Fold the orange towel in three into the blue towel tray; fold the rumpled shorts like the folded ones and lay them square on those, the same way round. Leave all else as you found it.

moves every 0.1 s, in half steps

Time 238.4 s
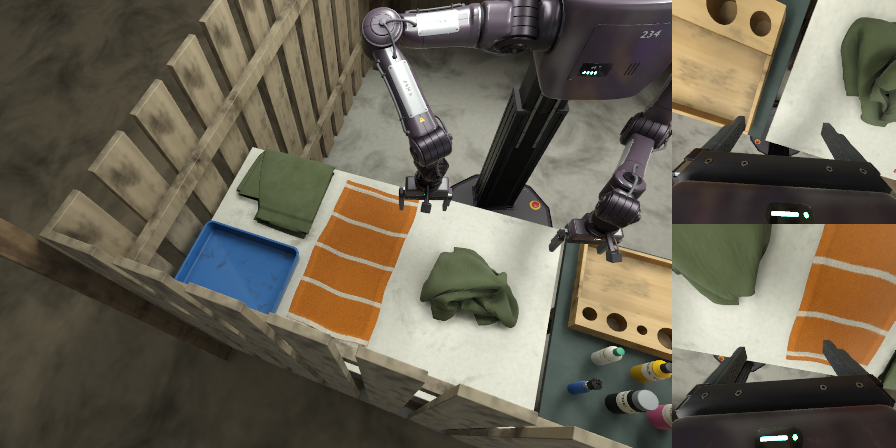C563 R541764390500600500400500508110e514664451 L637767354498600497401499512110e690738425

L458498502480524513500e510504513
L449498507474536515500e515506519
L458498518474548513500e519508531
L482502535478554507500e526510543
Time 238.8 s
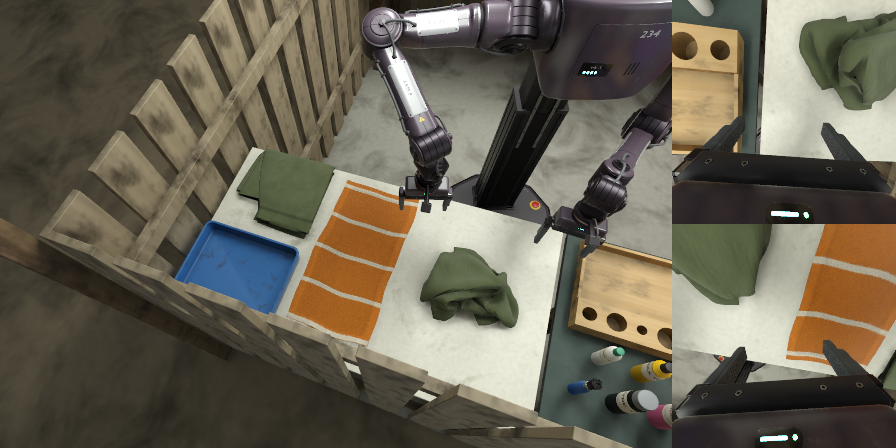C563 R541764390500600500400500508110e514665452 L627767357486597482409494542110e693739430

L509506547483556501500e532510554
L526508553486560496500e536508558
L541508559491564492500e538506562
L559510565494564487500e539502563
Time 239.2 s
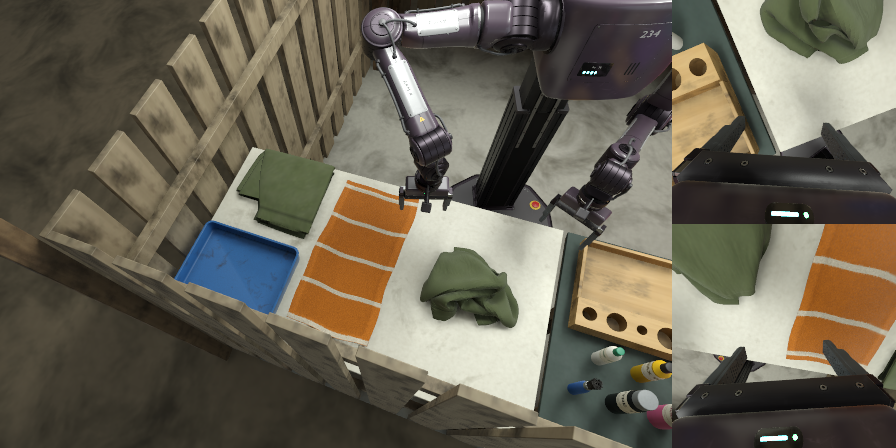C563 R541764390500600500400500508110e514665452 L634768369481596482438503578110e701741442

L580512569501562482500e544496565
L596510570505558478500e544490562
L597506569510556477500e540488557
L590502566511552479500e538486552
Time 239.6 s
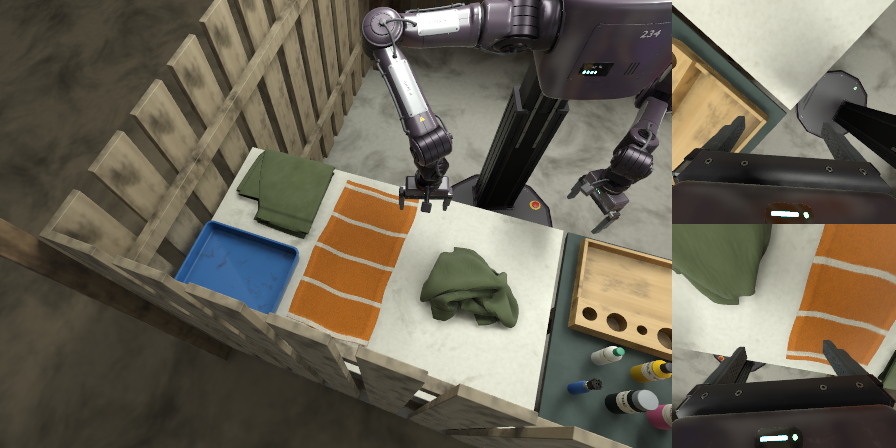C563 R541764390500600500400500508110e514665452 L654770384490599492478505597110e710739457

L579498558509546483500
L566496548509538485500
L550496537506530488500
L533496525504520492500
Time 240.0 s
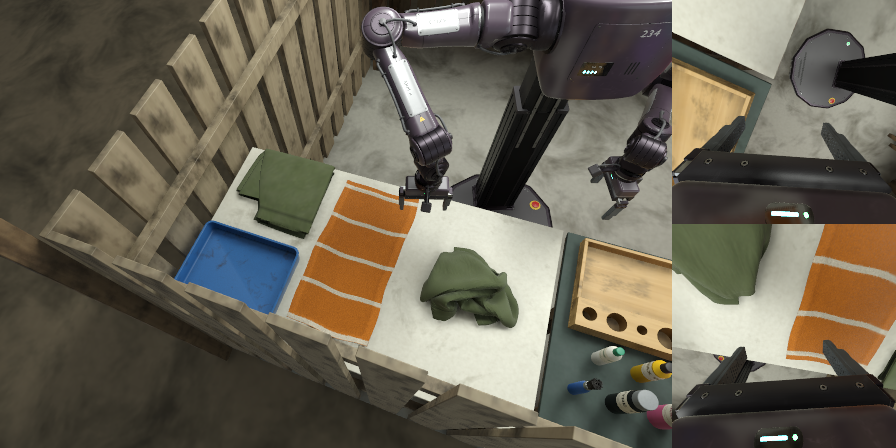C563 R541764390500600500400500508110e514664452 L666769393499600499506501600110e716736466

L517498512503510495500
L507500505
hold
hold
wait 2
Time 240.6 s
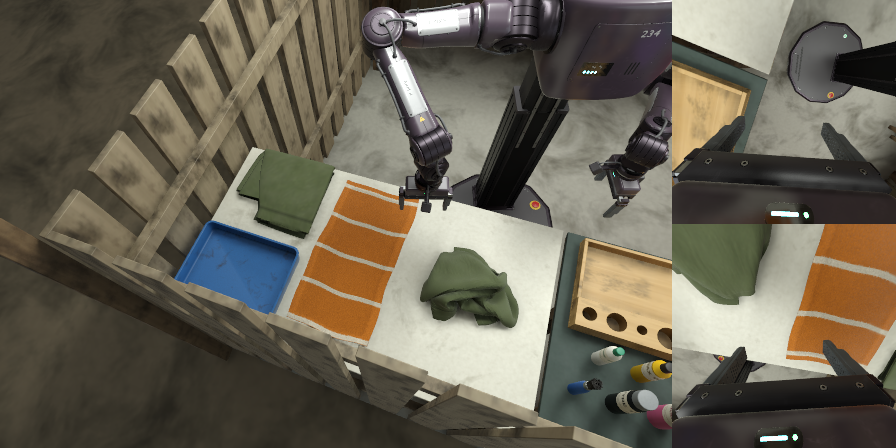C563 R541764390500600500400500508110e514664452 L667769394500600500508500600110e717735466

hold
L502502503
hold
hold
L501500502
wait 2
R504504499497500500500
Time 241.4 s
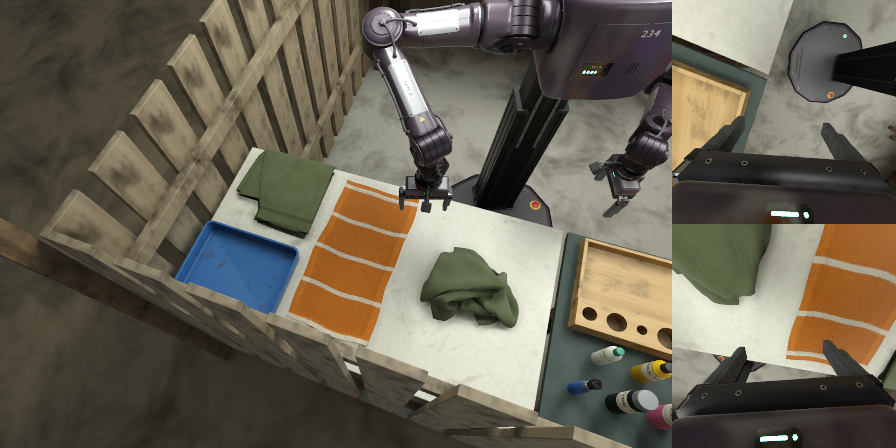C563 R541764390500600500400500508110e514664452 L668769394500600500508500600110e717735467

R508510497494502499500
R512518493490506500500
R519526488486510498500
R526530485483512498500e503540523
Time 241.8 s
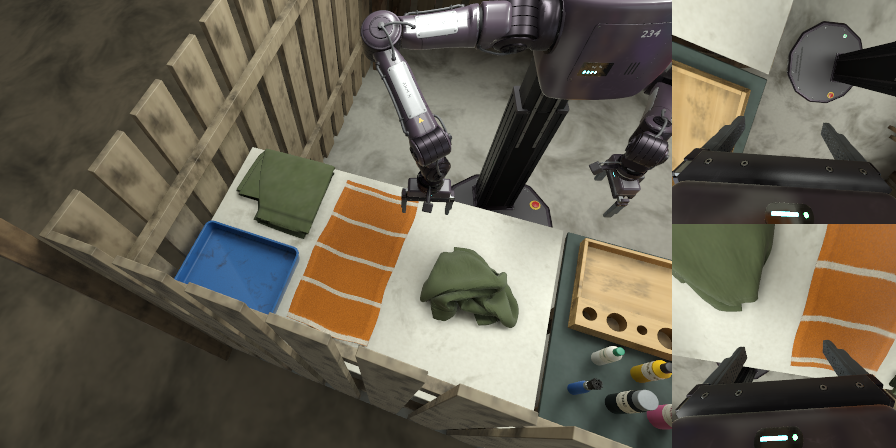C563 R543768388501600493401502512110e514669454 L668769394500600500508500600110e717735467

R532532480479514499500e505548526
R537534476476518499500e509556531
R543536474475524497500e514568537
R549532472473530495500e521574537
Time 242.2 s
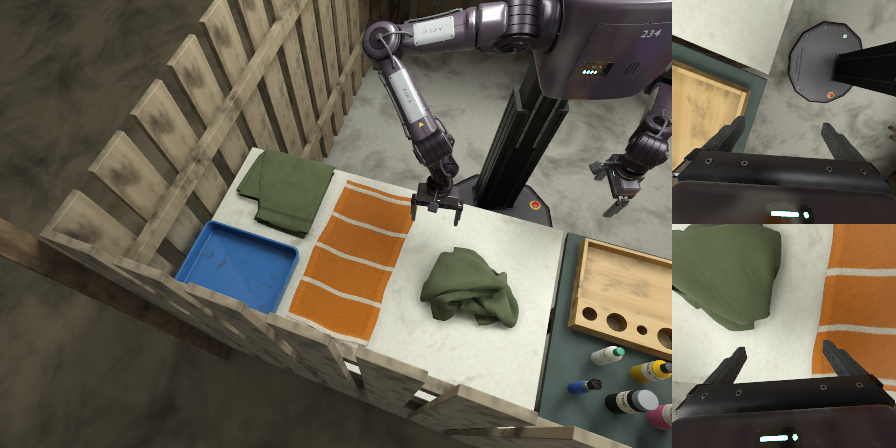C563 R551775383500597476403506525110e516682461 L668769394500600500508500600110e717735467

R556526474473536495500e527576537
R560520476475540494500e535580538
R561514480478544495500e544582537
R564506488482548494500e552582533
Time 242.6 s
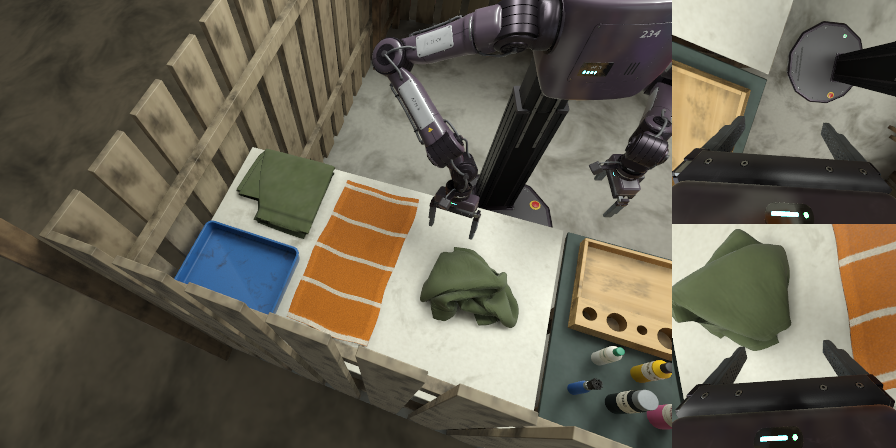C563 R563780378494591460416517551110e524700469 L668769394500600500508500600110e717735467

R568500495485552491500e559580530
R568496502491554489500e565576525
R568492512499554488500e572572520
R571488523504554486500e574566516
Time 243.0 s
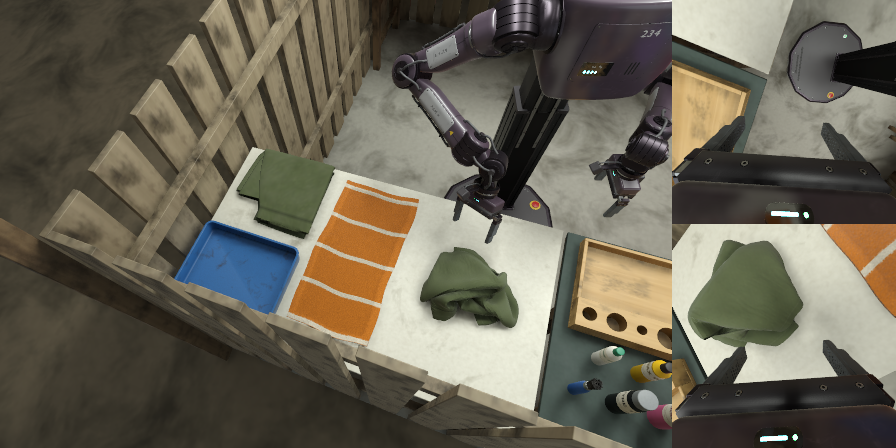C563 R578779378484590459444526579110e539717474 L668769394500600500508500600110e717735467

R576486532508552484500e575558512
R577482536512546483500e575552507
R575482540516542482500e578544505
R572480543521536481500e574536503
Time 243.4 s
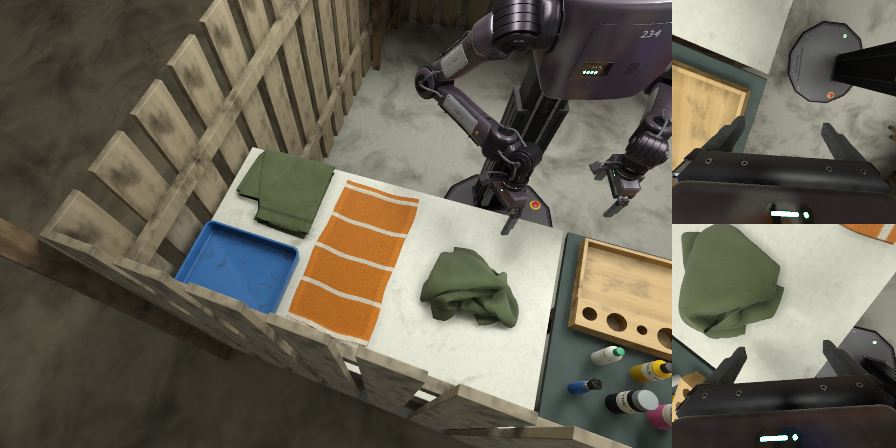C563 R595775386484595474480523595110e556729476 L668769394500600500508500600110e717735467

R569482542522530483500e568530502
R565482540522524483500e562524502
R556482535519520482500e554518501
R549484530516514485500e546514500
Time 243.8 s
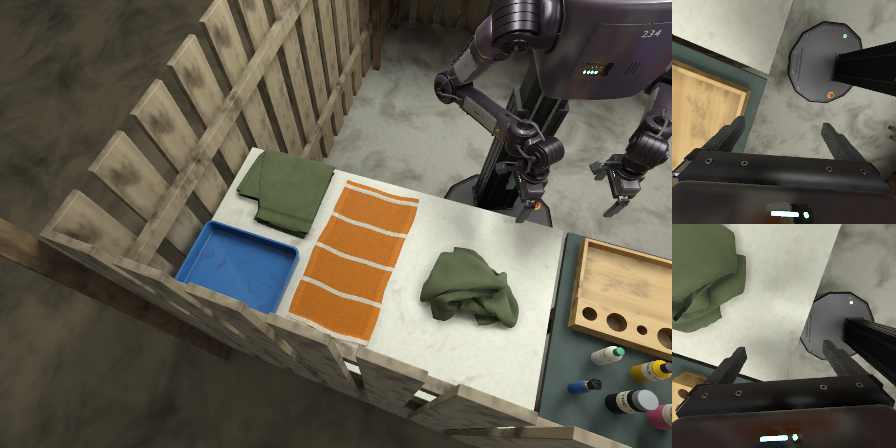C563 R609771394494600492502508600110e570734477 L668769394500600500508500600110e717736467

R538486526513510490500e537508499
R526490517509506493500e527504499
R515494509506504495500
R505498503
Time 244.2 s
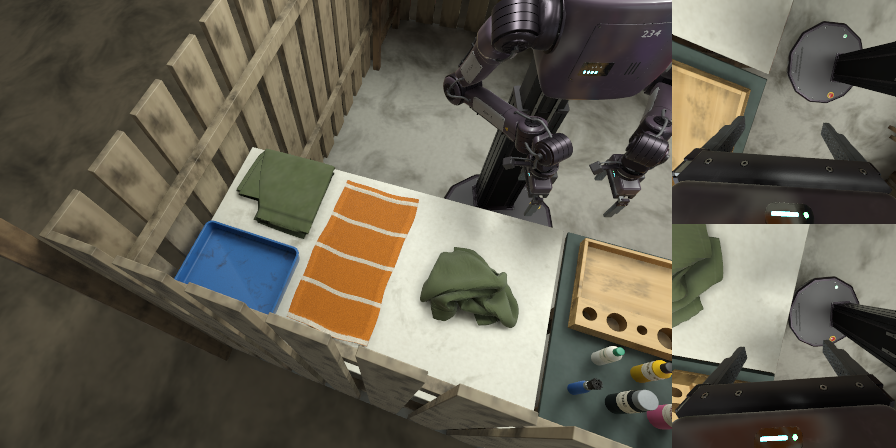C563 R615769398500600500508500600110e576736477 L668769394500600500508500600110e717735467

hold
hold
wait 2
R500502503
hold
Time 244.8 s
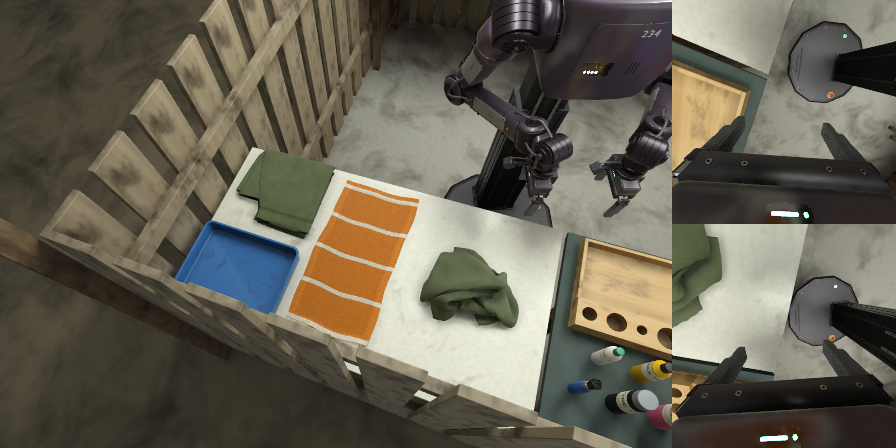C563 R615769398500600500508500600110e576736477 L668769394500600500508500600110e717735467

hold
hold
B500498499
B500493497
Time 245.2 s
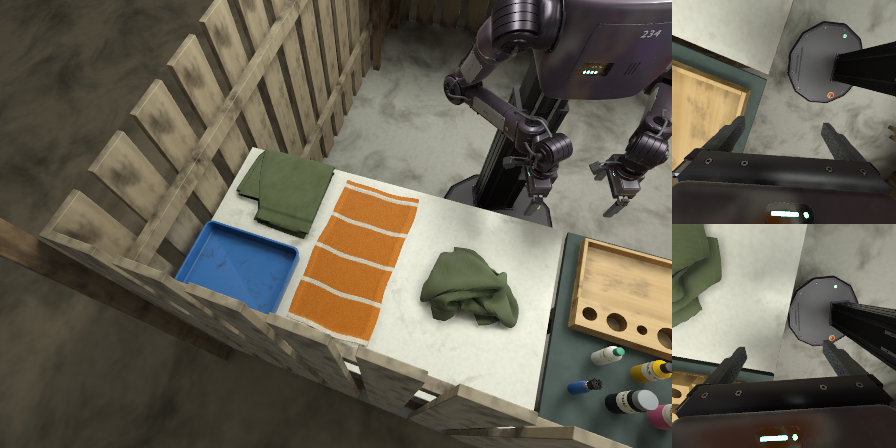C563 R615769398500600500508500600110e576735477 L667769394500600500508500600110e717735467

B500485494
B501476491
L494500502500500500500 B501468489
B501460486
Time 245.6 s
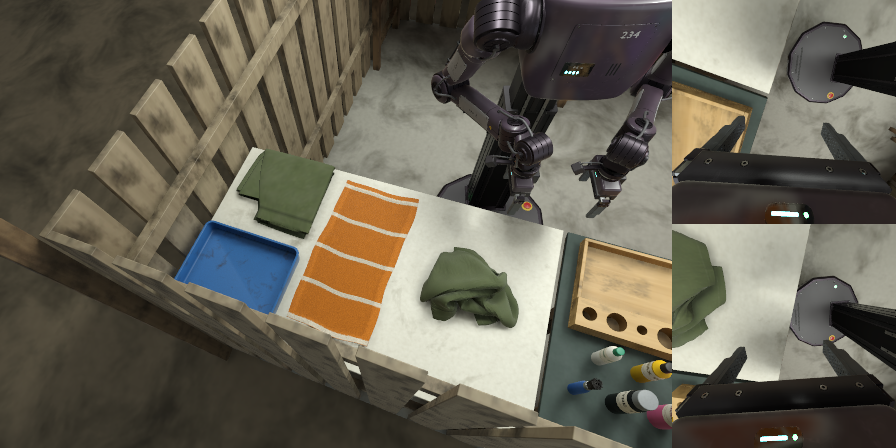C563 R601769400500600500511500599110e567736479 L654769394500600500511500599110e707735466

B500455483
L498500501 B500450481
B500445480
B501441479
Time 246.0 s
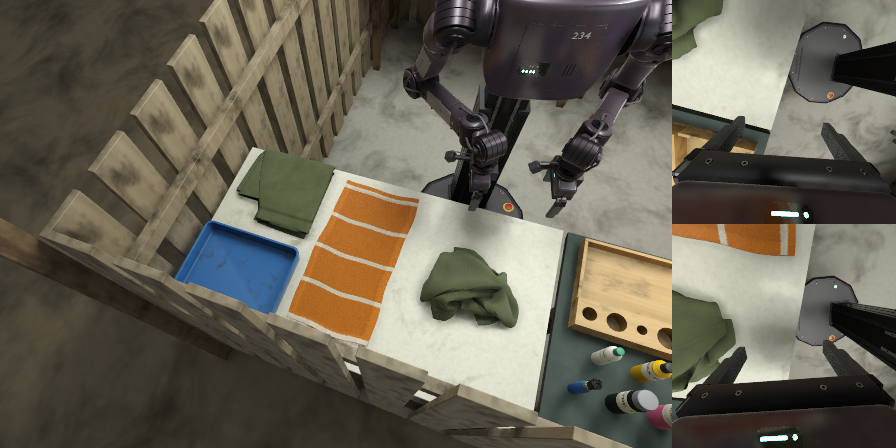C563 R575769405500600500517500599110e546736486 L627769396500600500517500599110e685735464

B501438477
B500436476
B500436476
B500436476
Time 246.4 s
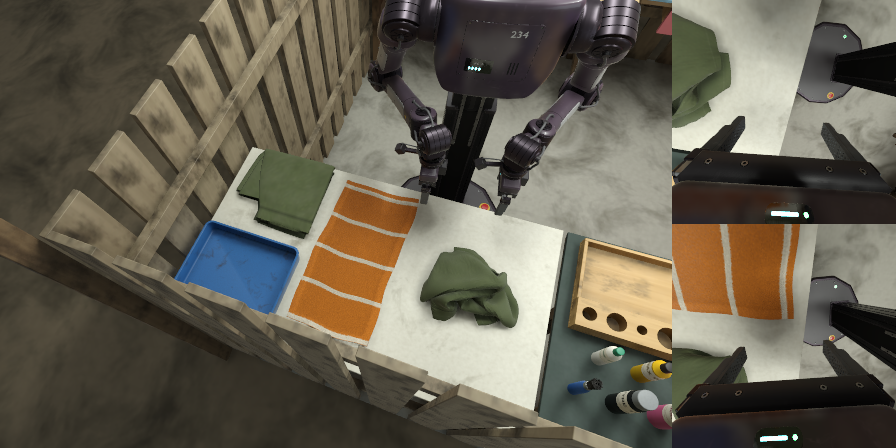C563 R542769413500600500524500597110e520736495 L593769400500600500524500597110e657735464

B501437477
B501440478
B501444479
B500448480
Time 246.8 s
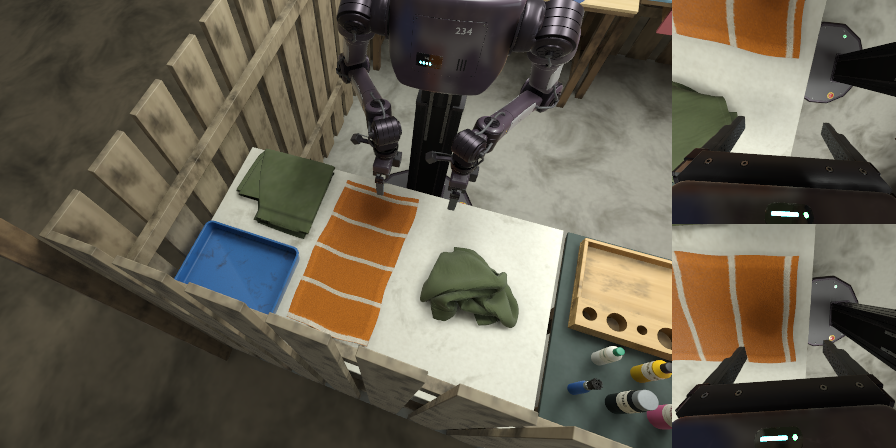C563 R512769422500600500531500595110e495735506 L563769406500600500531500595110e630735465

B500453482
B500458485
B501465488
B501473490
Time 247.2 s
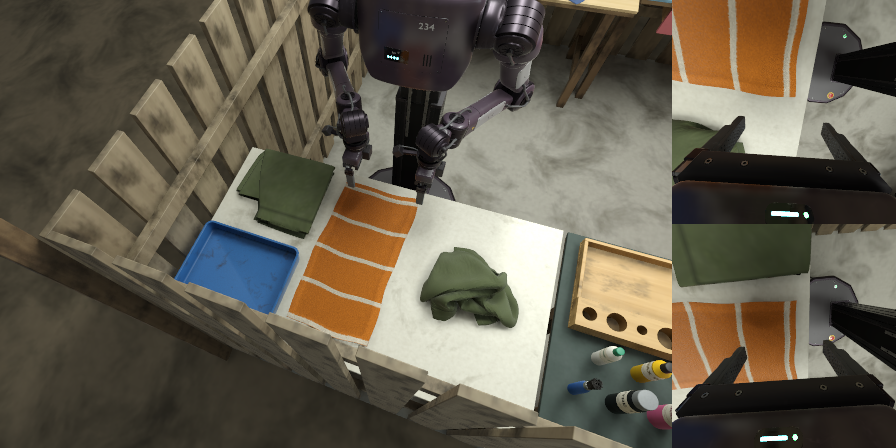C563 R493769430500600500535500594110e479735515 L543769412500600500535500594110e611735468

B501481492
B500489495
hold
hold
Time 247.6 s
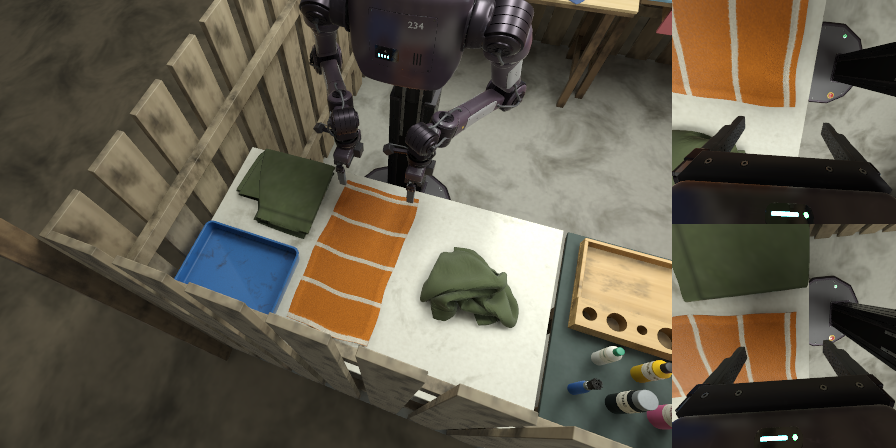C563 R489769432500600500536500593110e474735518 L538769413500600500536500593110e606735468

hold
hold
hold
hold
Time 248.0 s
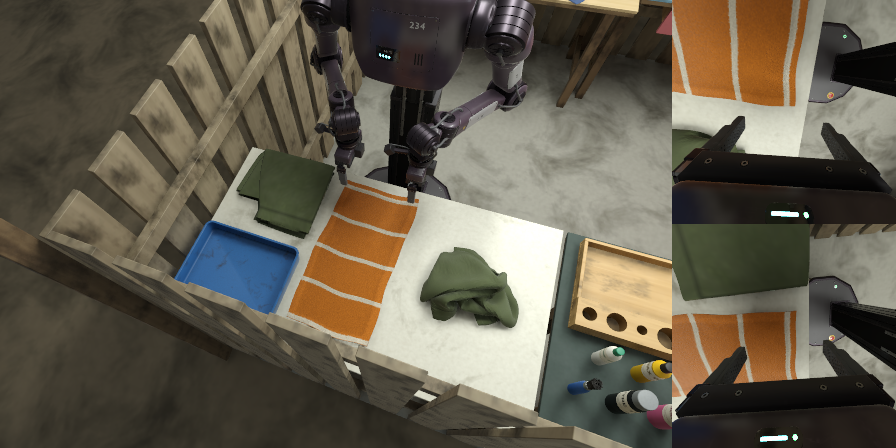C563 R489769431500600500536500593110e474735518 L539769413500600500536500593110e606735468

hold
hold
R497526502500500500483 L498528501500500500483
R495554504500500500467 L494554502500500500467
R494562505 L494560502
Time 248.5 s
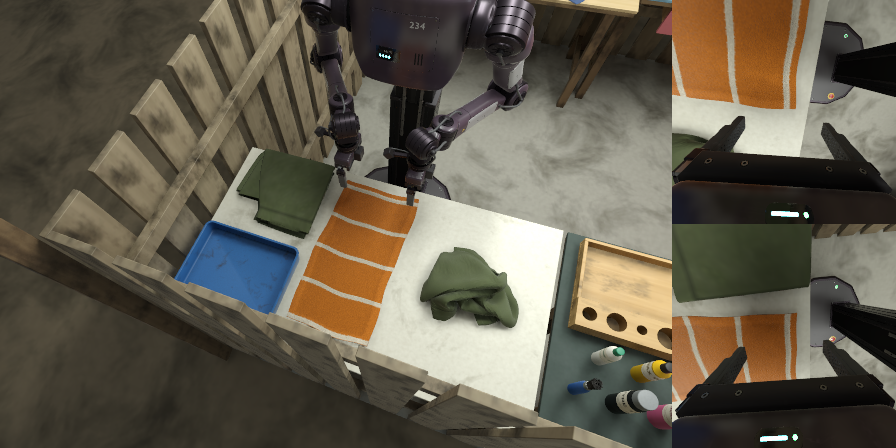C563 R489774432500600500536500593110e474735519 L538775413500600500536500593110e607735469

R495556504500500500460 L494556502498500501460
R495552504500500500460 L495552504498500501460
R495550504500500500460 L497550502500500500460
R497546502498500501466 L496546501500500500473
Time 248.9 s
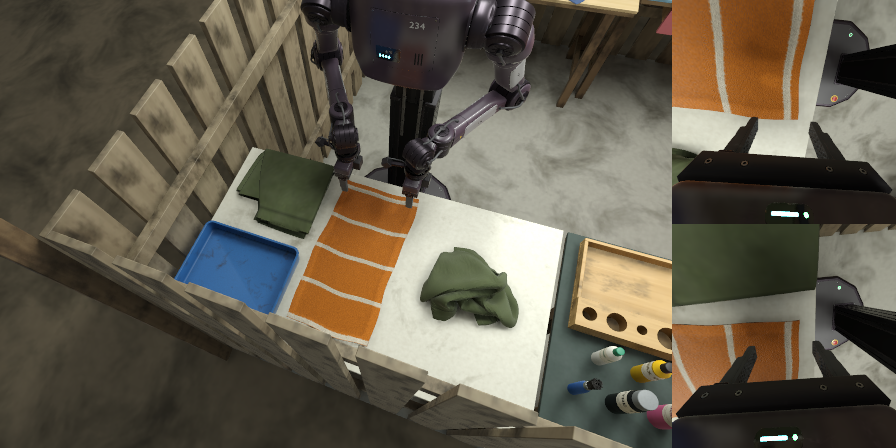C563 R487786432500600501536499593073e475734521 L537786413500600500536500593066e608735468

R496542501498502501474 L496542501500500500481
R496538501 L497538502
R498534501500500500497 L498534501498502501497
R500528503 L498528501
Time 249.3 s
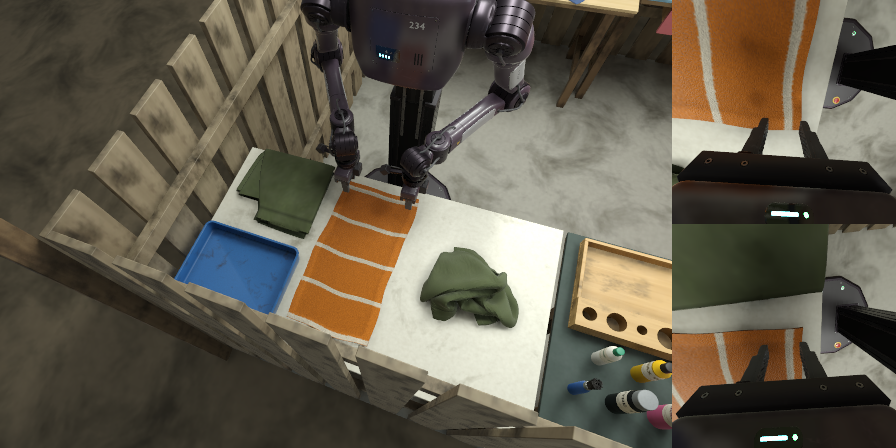C563 R487795433500600500536500593044e475734522 L536795413500600500536500593044e608735467

R498522501 L500522503500500500500
R498520501 L501518502
R501518502 L500516500
R501514502 L500516500
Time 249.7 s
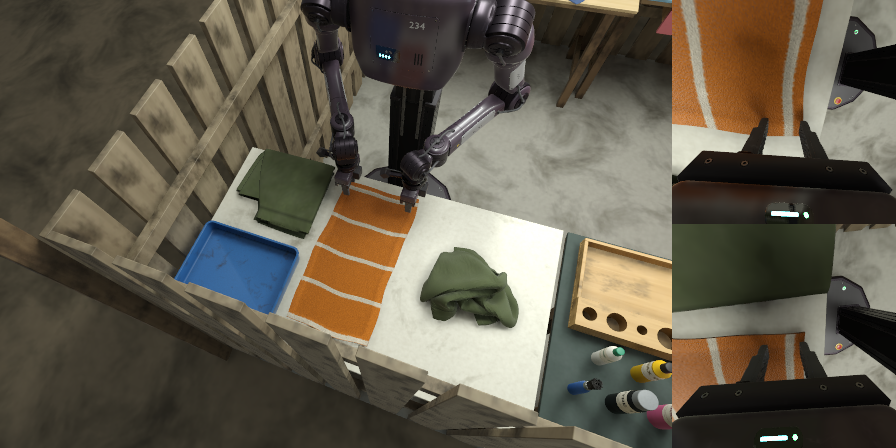C563 R486799433500600500536500593044e475734521 L536799413500600500536500593044e608735467

R500512500 L498514501
R500512500 L498512501
R501510502 L500510500
R501506502
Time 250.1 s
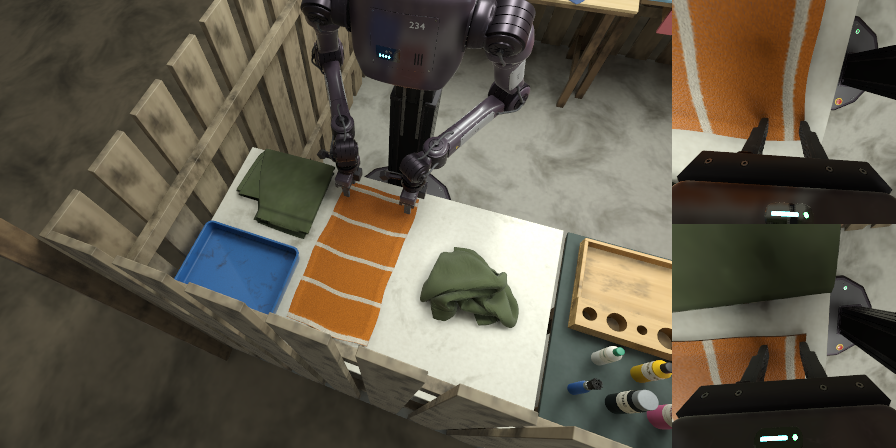C563 R486801433500600500536500593044e475734521 L536801413500600500536500593044e608735467

R501506502 L501506502
hold
hold
R501506502500500500493 L501506502500500500493
hold
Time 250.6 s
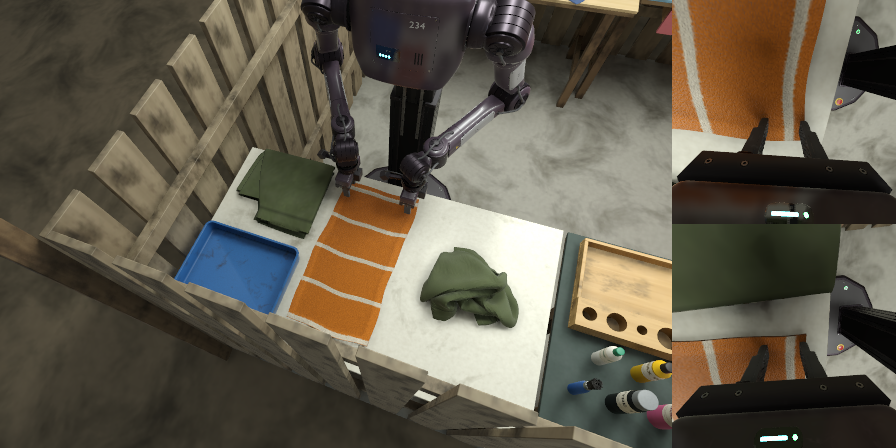C563 R486802433499600500537501593044e475734521 L536801413500600499536501593044e608735467

R501506502502500499493
hold
R500506503
hold
R500506503500500500500
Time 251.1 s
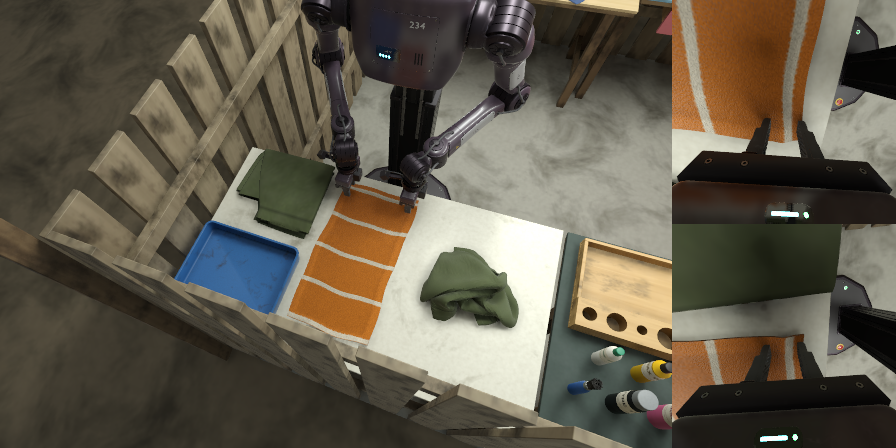C563 R486802432500600500537500593037e476734521 L536801413500600499536501593037e608735467

R500506503500500500493 L501506502500500500493
hold
hold
hold
R501506502500500500492 L503506500502500499492
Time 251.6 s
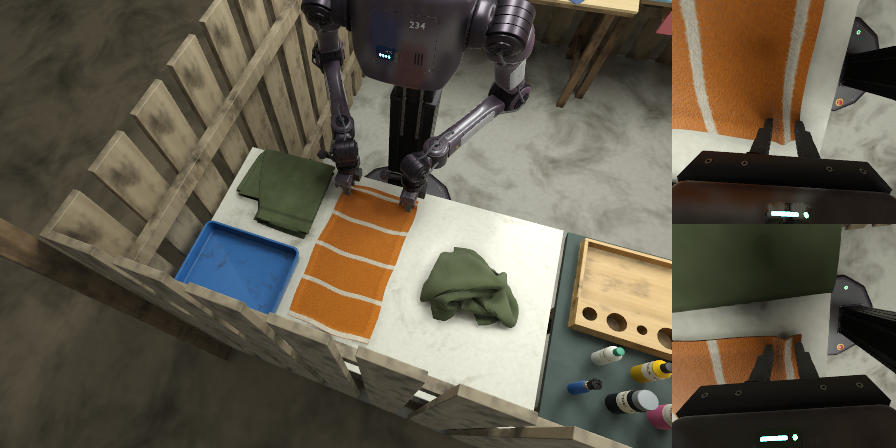C563 R486802432500600500537500593024e476734521 L536801413500600499536501593024e608735467

hold
hold
hold
R500506503502500499493 L501506502500500500493
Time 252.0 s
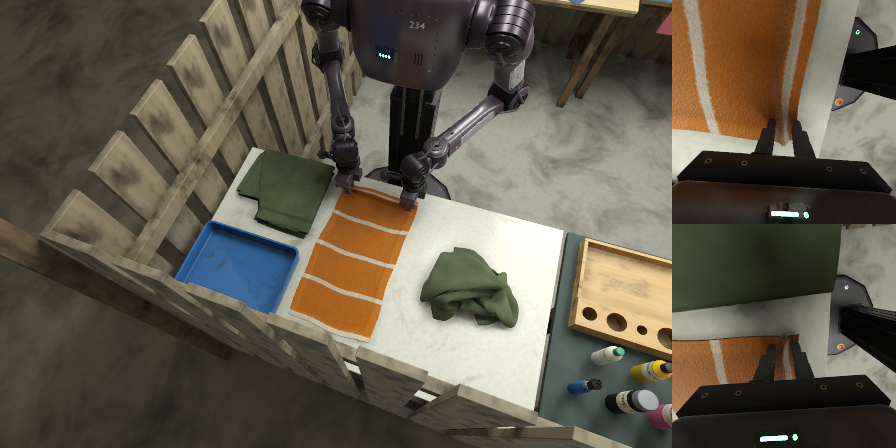C563 R486802432500600499537501593017e475734521 L536801413500600500536500593017e607735467

hold
hold
hold
R500506503501500502493 L501506502500500500493
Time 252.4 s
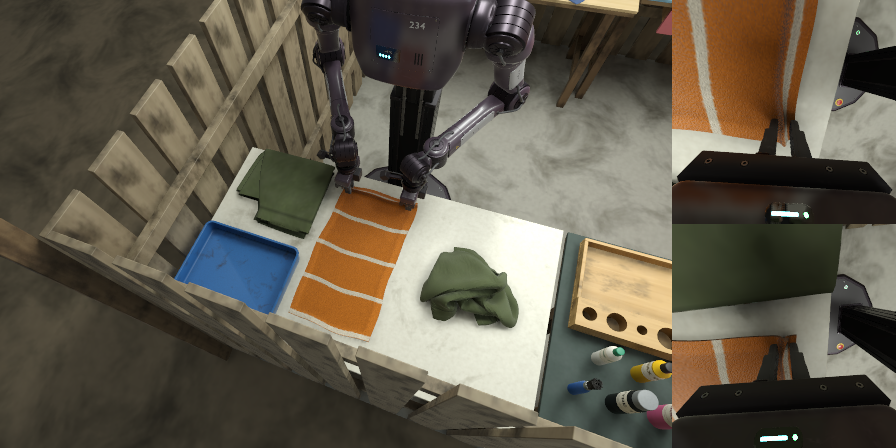C563 R486802432500600500537500593010e476734521 L536801413499600500536501593010e607735467

hold
hold
hold
R500506503500500500495 L504506502502500499495
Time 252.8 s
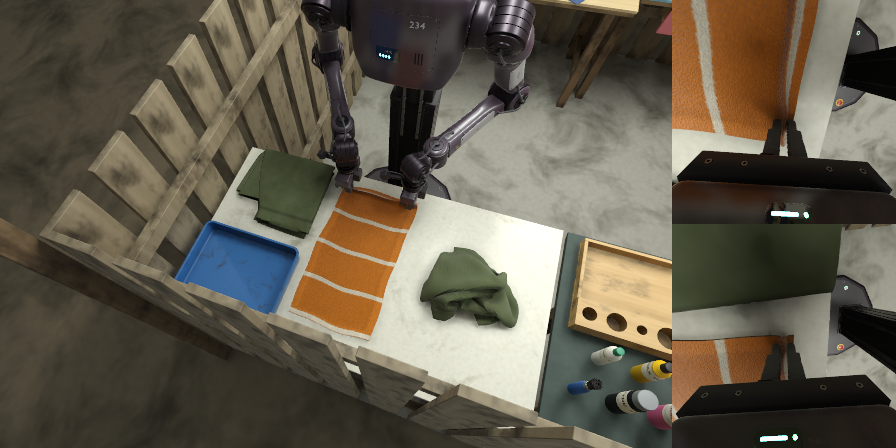C563 R486802432499600500537500593005e475734521 L536801413499600499536501593005e608735467

hold
L502506503
hold
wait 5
R500492503 L501492502
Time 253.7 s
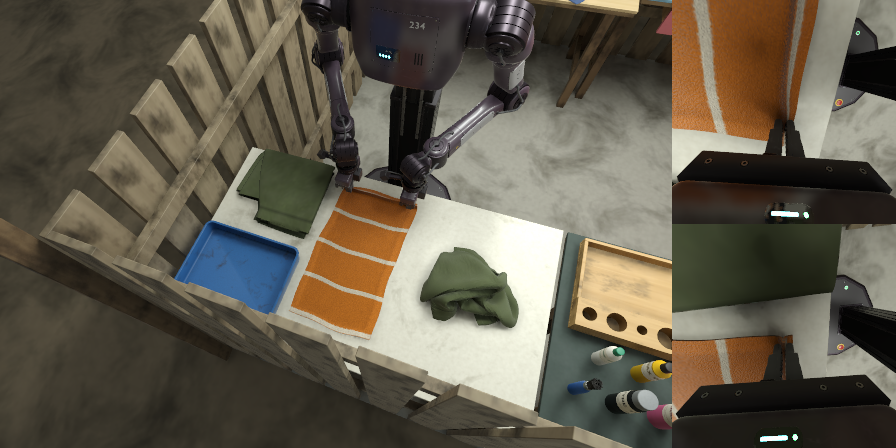C563 R486802432500600500537501593005e475734521 L536801413499600500536500593005e607735467

R498478501 L501478502
R499470498 L499470498e505500491
R496468495 L499468496e504500486
R495466491 L498466491e501502489
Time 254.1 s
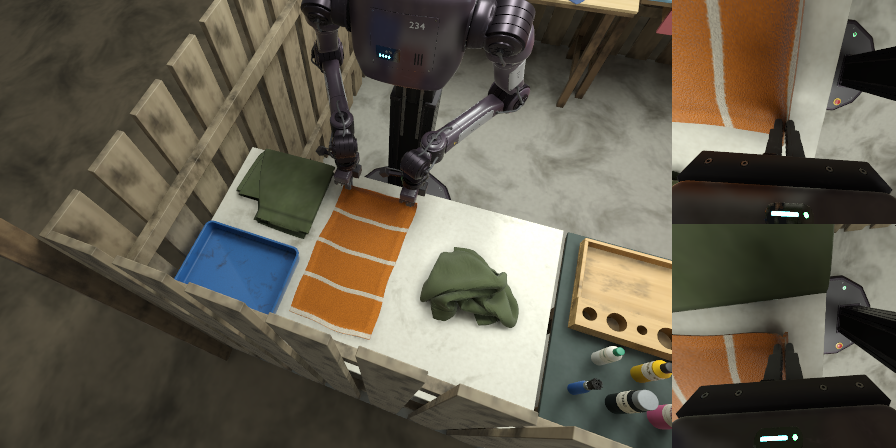C563 R486796432500600500537500593004e475734521 L535795413500600500536500593004e608735466

R494464487 L494466487e494504489
R493466485 L492466483e487506490
R491466482 L492464481e483508488
R489466476 L489466476e479510486
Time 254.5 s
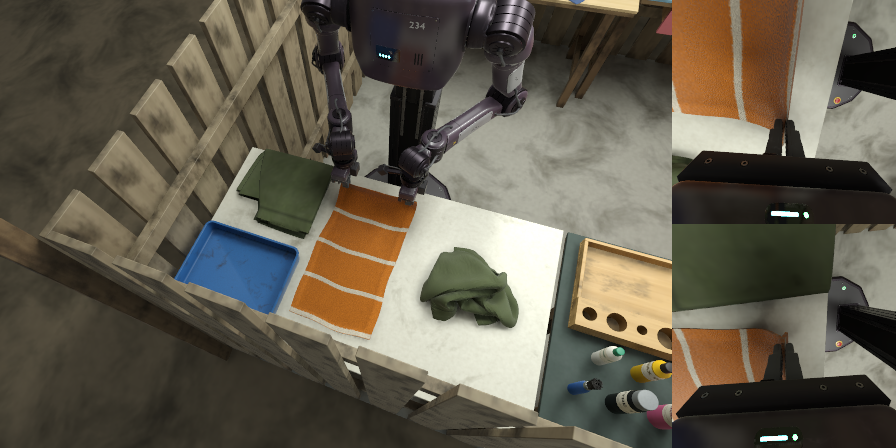C563 R484788428500600500537500593004e476735518 L534787409500600500536500593004e605737464

R488466471 L488468471e474510483
R484470467 L487470467e471510479
R484472464 L484472464e469510476
R482476461 L482476461e465510472
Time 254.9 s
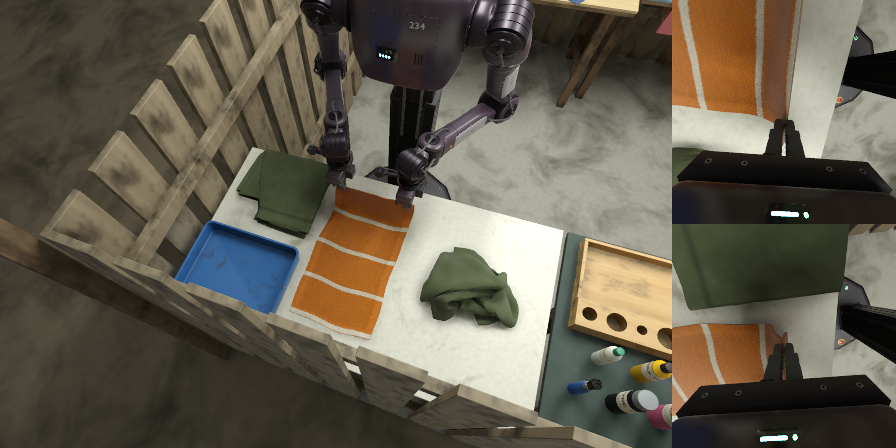C563 R481781421500600500537500593004e478738510 L530781402500600500536500593004e599739459

R481480456500500500500 L481480456e461510470
R480486455504500499500 L481486454502500499500
R478490453506500498500 L481490454505500496500
R480496452508500497500 L480494452508500497500
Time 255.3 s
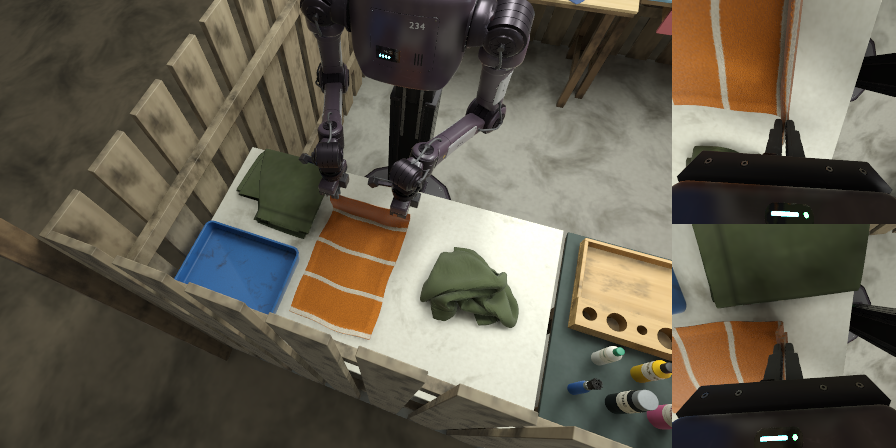C563 R477777411501600503536497593004e479741498 L526777392501600502536497593004e589741452

R480500452510500497500 L479500450510500497500
R478506453512500496500 L480506452511500494500
R478510453512500496500 L481510454511500494500
R481514456510500497500 L483516455510500497500
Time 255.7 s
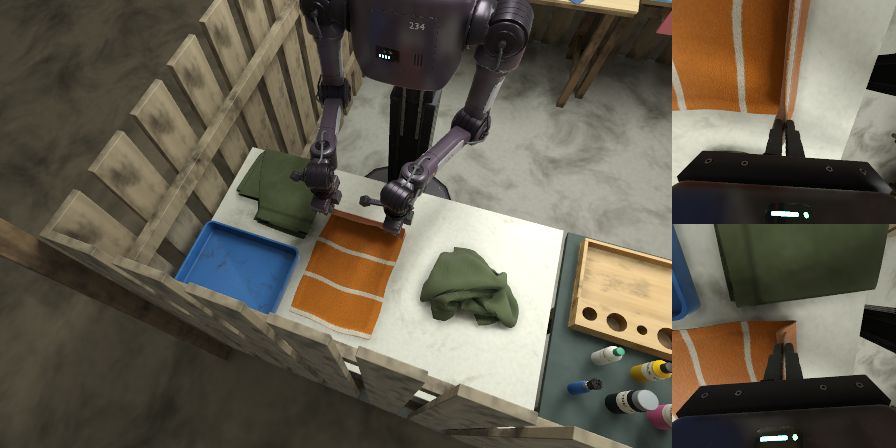C563 R472778400504599511536488592004e480741482 L521778381505599511536488593004e577740442

R482518461510500497500 L483520460510500497500
R484524464509500495500 L484522464509500495500
R484526464509500495500 L486526466509500495500
R486528470510500497500 L488528469510500497500
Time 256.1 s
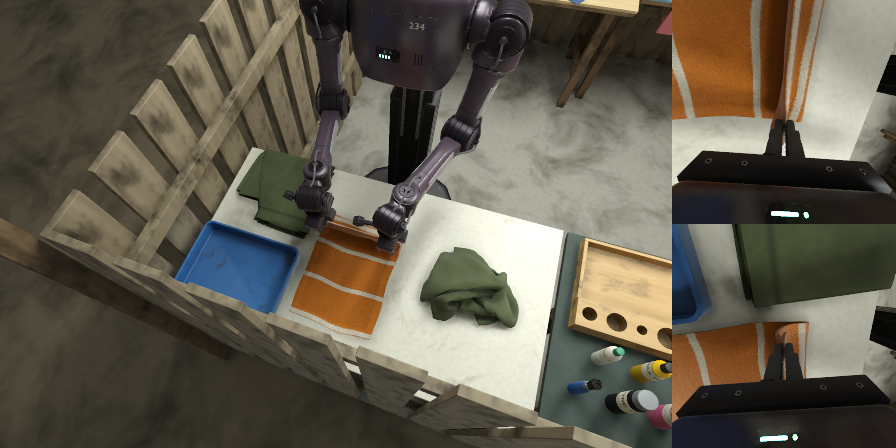C563 R468783391508598519536479591004e479738469 L518783372508598519536480591004e568737433

R487530474510500497500 L489530473509500495500
R488532479508500497500 L490532477508500497500
R491532482508500497500 L492532481508500497500
R493532485508500497500 L494530487508500497500
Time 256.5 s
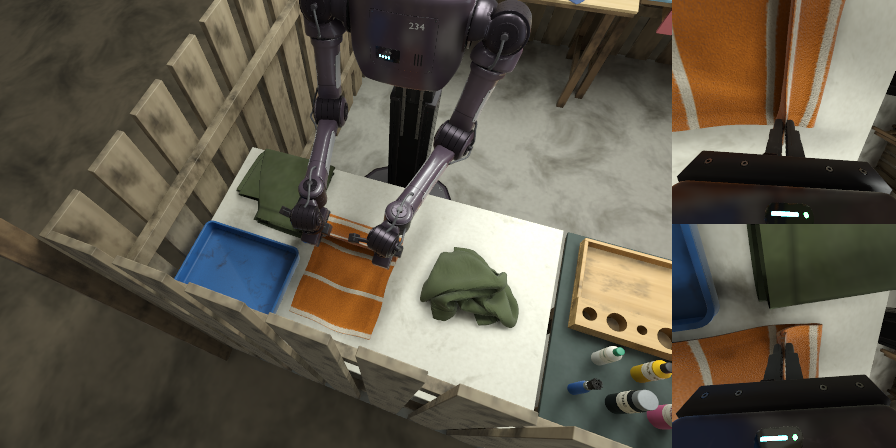C563 R466790386510596526535472589004e477735460 L515790366510596526535472589004e562733426

R494530489508500497500 L496530488508500497500
R494528492506500498500 L497530492508500497500
R496526495506500498500 L498526494506500498500
R499516498 L500514497
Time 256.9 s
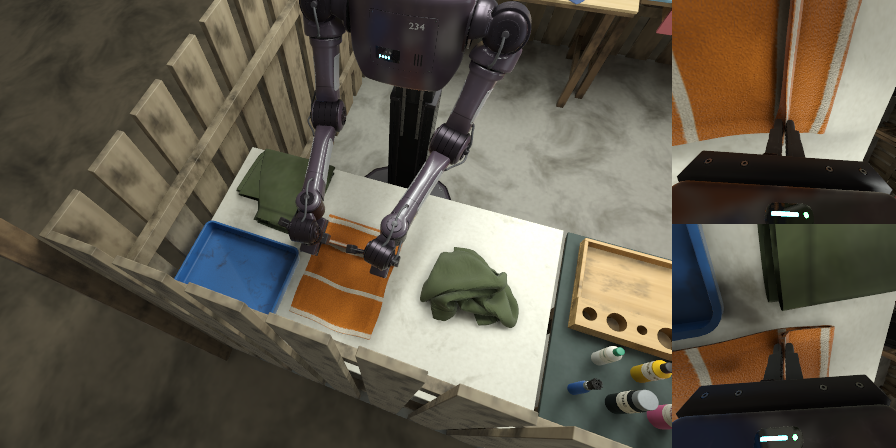C563 R465796383513594531534466588004e476732454 L514796364512594531534466588004e558730420

hold
hold
hold
R500498500501500502526 L500500500502500499525
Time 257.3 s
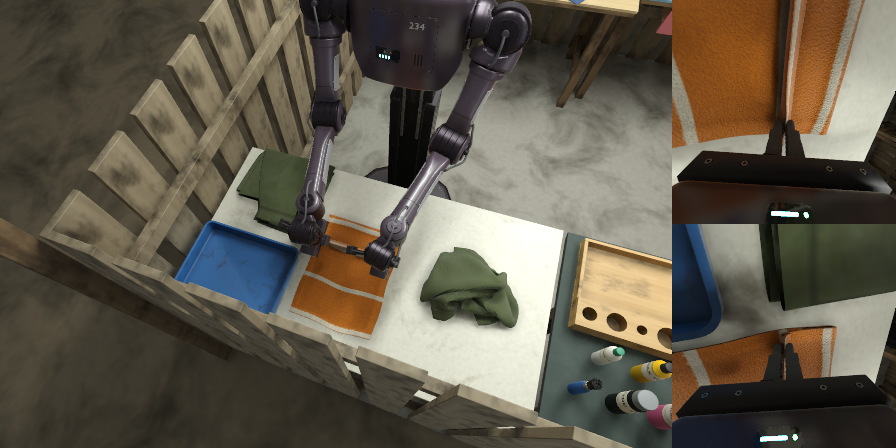C563 R465797383513594531534466588004e476731454 L514797364512594531534467588004e558729420

R498496497501500502540 L499498496502500499540
R496496495 L498494494500500500500
R498496494 L499494496
R498492491 L497494492498500501500
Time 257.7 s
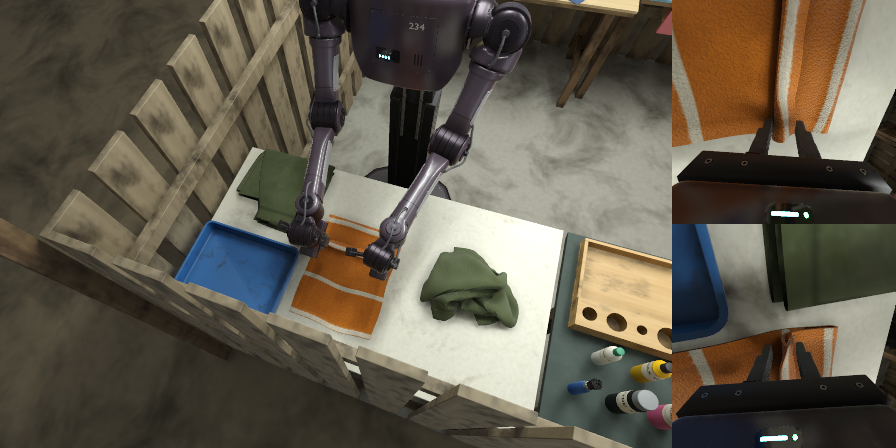C563 R464796382512594532535466587041e475730452 L514796362513594532534466588039e558728418

R496492488497500500500 L496492488
R494492487496500501500 L493492485496500501500
R495492484494500502500 L492492483494500502500
R494490482492500503500 L495490484492500503500
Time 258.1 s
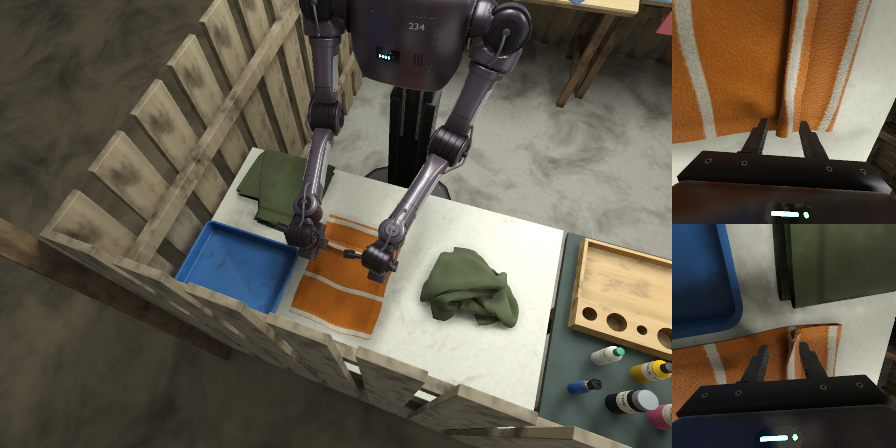C563 R463794379512595529535468588044e475729450 L512794359512595529535469588044e557727416

R495488484491500505500 L495488484491500505500
R494486487491500505500 L494488487491500505500
R494486489490500503500 L496486488491500502500
R496484488490500503500 L496484488490500503500
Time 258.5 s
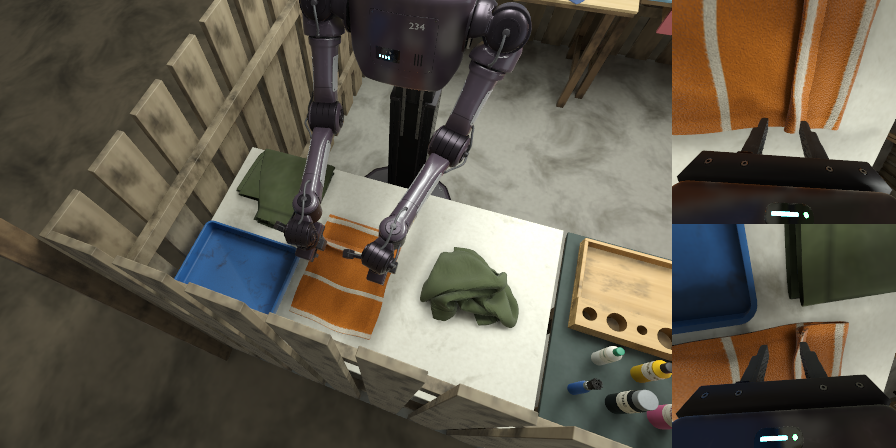C563 R461791375509597523536476590044e474730451 L511792355509597523535475590044e557727417

R496484488490500503500 L496482488488500504500
R496482488488500504500 L497482490487500506500
R494480489487500506500 L497480490487500506500
R494476489485500507500 L496476488487500506500
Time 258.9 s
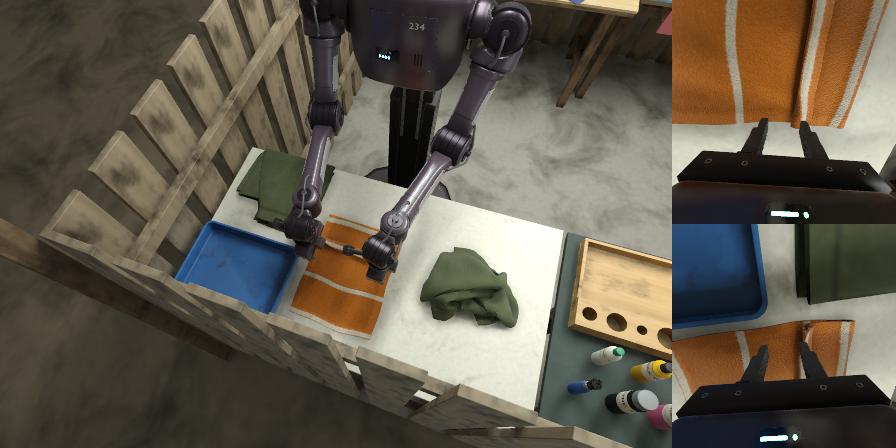C563 R460787372506599514536485592044e474731453 L510787353505599513536486592044e560729419

R497476490485500507500 L494476489485500507500
R498474491482500506500 L495474491482500506500
R498474491482500506500 L499474493484500505500
R499484496 L499484496491500505500
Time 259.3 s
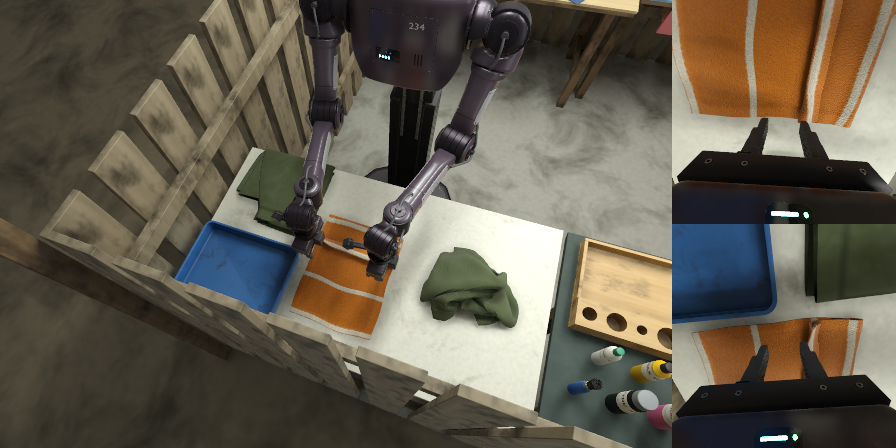C563 R459782369501600501537499593044e474733458 L509782350501600501536499593044e563732421

L500496500497500502500
hold
hold
hold
